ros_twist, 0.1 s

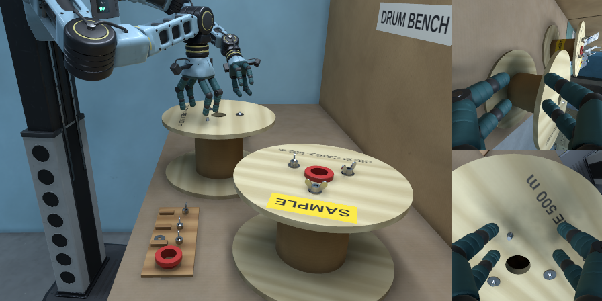R 409 -148 1021, 0 0 -100, -84 54 0, 66, tips 19 -39 131, 19 43 131, -19 41 131, -19 -42 131. L 521 151 1005, 32 -78 -54, 10 -54 84, 38, tips 19 27 131, 19 -27 131, -19 -27 131, -19 27 131. Base. Camera 571 -1084 1299, -9 91 -40, 100 10 0

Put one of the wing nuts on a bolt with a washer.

right_twist: {linear: {x: -0.001, y: -0.230, z: 0.016}, angular: {x: 0.03, y: -0.01, z: 0.35}}
right_gripper: {position: 0.045}
right_thumb: {thumb_x: 0.000, thumb_y: 0.033, thumb_z: 0.000}
right_index: {index_x: 0.000, index_y: -0.030, index_z: 0.000}
right_middle: {middle_x: 0.000, middle_y: -0.041, middle_z: 0.000}
right_ring: {ring_x: 0.000, ring_y: 0.031, ring_z: 0.000}
left_twist: {linear: {x: 0.000, y: -0.004, z: 0.001}, angular: {x: 0.00, y: 0.00, z: 0.00}}
left_gripper: {position: 0.038}
left_thumb: {thumb_x: 0.000, thumb_y: 0.000, thumb_z: 0.000}
left_index: {index_x: 0.000, index_y: 0.000, index_z: 0.000}
left_middle: {middle_x: 0.000, middle_y: 0.000, middle_z: 0.000}
left_ring: {ring_x: 0.000, ring_y: 0.000, ring_z: 0.000}
cmd_vel: {linear: {x: 0.000, y: 0.000}, angular: {z: 0.00}}
